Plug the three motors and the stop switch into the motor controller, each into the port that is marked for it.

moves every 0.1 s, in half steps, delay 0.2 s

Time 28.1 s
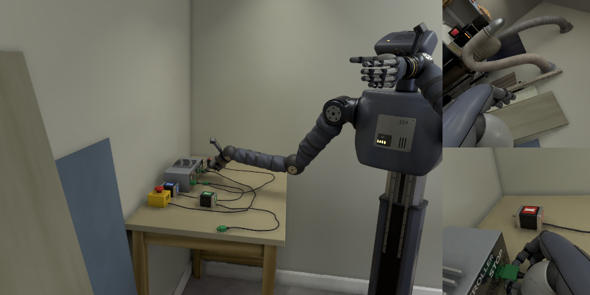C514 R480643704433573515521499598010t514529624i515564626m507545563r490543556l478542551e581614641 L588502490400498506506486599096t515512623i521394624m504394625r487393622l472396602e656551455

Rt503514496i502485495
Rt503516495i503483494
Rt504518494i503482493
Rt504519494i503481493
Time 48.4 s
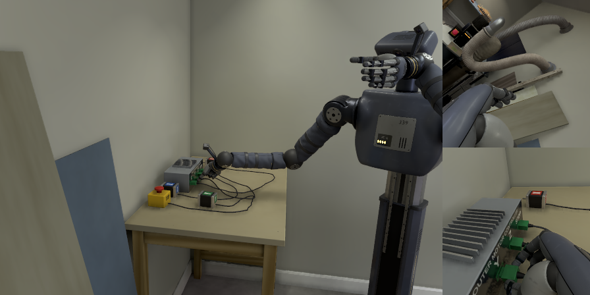C514 R474643672435574515520498598010t515529624i515563625m507545562r490543556l478542551e581610647 L588502490400498506506486599096t515512623i521394624m504394625r487393622l472396602e656551455

R494500499500502500500t505525491i505475490m500500501r500500501l500500501
R489500494500510500500t506535484i507466482
R482500491500514500500t507537483i504464480
R476502491500514500500t507538482i499463479
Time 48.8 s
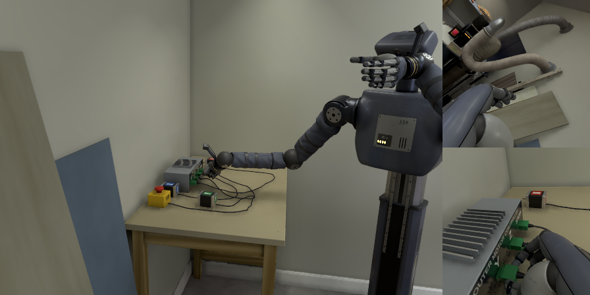C514 R474643672435574516522498598008t514530624i523562626m507545563r490543556l478542551e579610646 L588502490400498506506486599096t515512623i521394624m504394625r487393622l472396602e656551455

R476502493500512500500t510539481i505462479r500501499
R473500497t512538482i507463480l501500499
R472500502t513534486i506466483
R474502503t514531488i505468485
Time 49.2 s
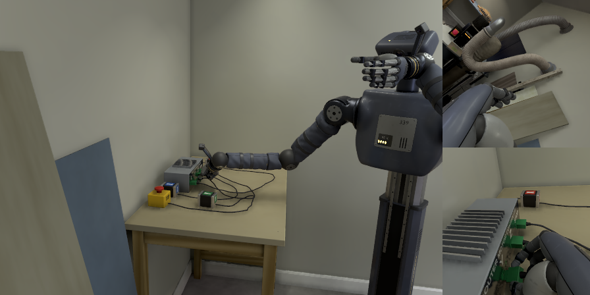C514 R472643670438575522532498595006t504532622i516562625m507545563r490543556l478542551e573609641 L588502490400498506506486599096t515512623i521394624m504394625r487393622l472396602e656551455

R476506503t515528490i505471487
Rt516525492i504473489
Rt516524493i503477491
Rt506487506i498513505m499499511r500497511l501497509
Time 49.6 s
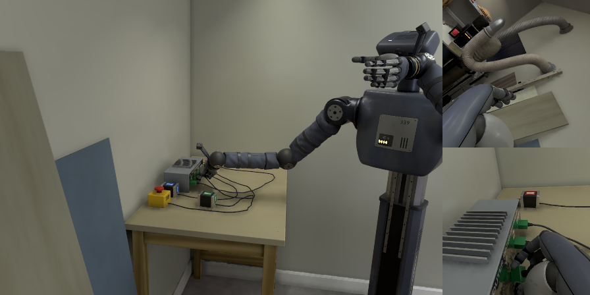C514 R470643670438575522532498595005t501532622i517560625m507545563r490544555l478542551e572609640 L589502490400498506506486599096t515512623i521394624m504394625r487393622l472396602e656551455

Ri497516506
Rr500498508
Ri498512503
R496500501t507487503i498512501
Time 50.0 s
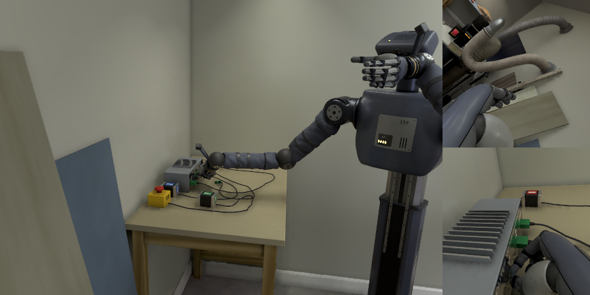C514 R470643670437575522531498595000t510539622i516558625m506543573r490540565l479539559e572609640 L589502490400498506506486599096t515512623i521394624m504394625r487393622l472396602e656551455

R510490498t508477502i498520500
R525480493500502500500t509476501i499521499e524506516
R536474488500504500500t508481500i500507499e526508517
R543476489498510498500t502494500i501496500
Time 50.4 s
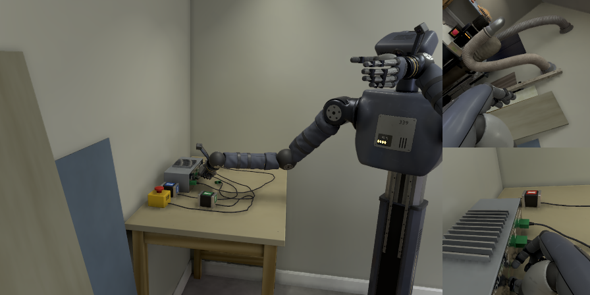C514 R471642670437575522531498595011t512531624i514569626m506544574r490540566l479539559e573609641 L588502490400498506506486599096t515512623i521394624m504394625r487393622l472396602e656551455

R541482492495516497500t497505500i500493500
R535488493495522495500t496508500i500495500
R533492491495528495500i500497500
R537496492494532493500t499503500
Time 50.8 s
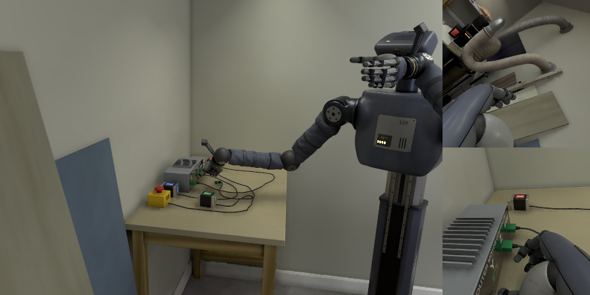C514 R480637668440576526539500592026t517518624i515573625m506544574r490540566l479539559e577611642 L588502490400498506506486599096t515512623i521394624m504394625r487393622l472396602e656551455

R541498492494534491500
R542498493492536491500
R540502496492536491500
R538506496493534493500
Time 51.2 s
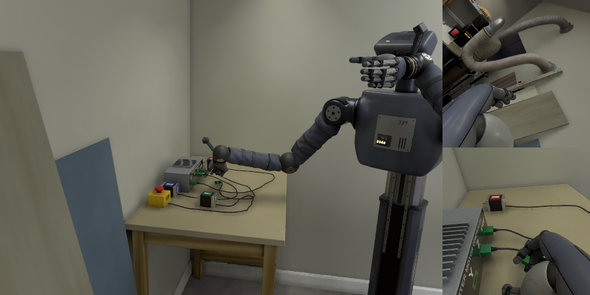C514 R488636666452580535559501580021t515522624i515572625m506544574r490540566l479539559e574613637 L588502490400498506506486599096t515512623i521394624m504394625r487393622l472396602e656551455

R538508498494534493500e486508464
R537510501494532493500e486510454
R531516500494526493500e490512451
R525516503497518495500e493510458
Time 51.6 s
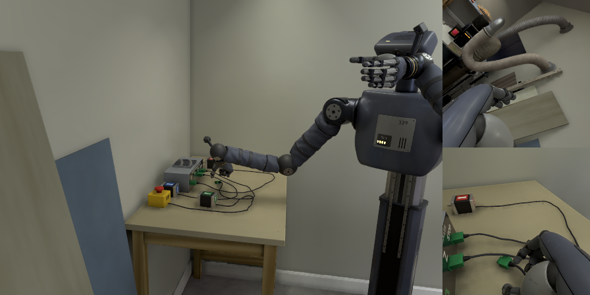C514 R497638666466584541578501563021t515522624i515572625m506544574r490540566l479539559e571614629 L588502490400498506506487599096t515512623i521394624m504394625r487393622l472396602e656551455

R518520507497512496500e500508469
R511520506e502506481
R505512505
hold
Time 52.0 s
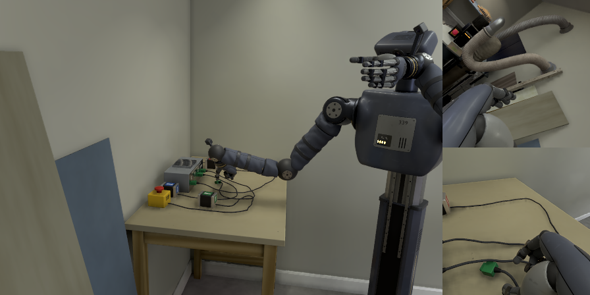C514 R502642667473587542585500553021t515522624i515572625m506544574r490540566l479539559e571616623 L588502490400498506506486599096t515512623i521394624m504394625r487393622l472396602e656551455

hold
hold
R498512500
R496522503e497502484
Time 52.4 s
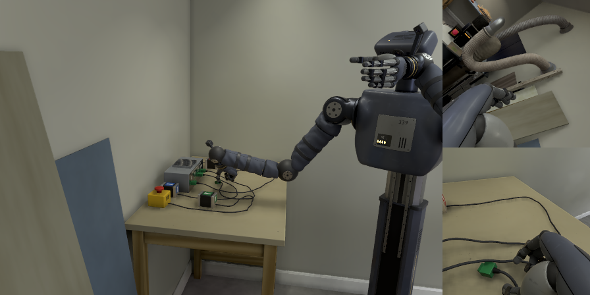C514 R502643667473587542585500553021t515522624i515572625m506544574r490540566l479539559e571616623 L588502490400498506506486599096t515512623i521394624m504394625r487393622l472396602e656551455

R493528507e493502477
R491526514e487498476
R488518521e484494483
R486508523e481488496
